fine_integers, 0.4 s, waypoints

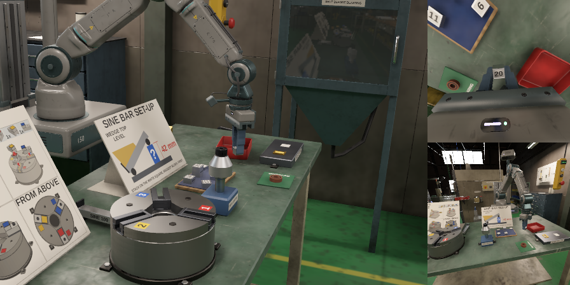R 610 80 59, 0 0 -100, -63 77 0, 23. Base. Camera 1014 -1319 519, -31 90 -29, 94 33 4
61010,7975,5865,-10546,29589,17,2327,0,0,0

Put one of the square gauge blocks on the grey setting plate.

64899,15223,9804,-6278,30786,27,0,1,0,7
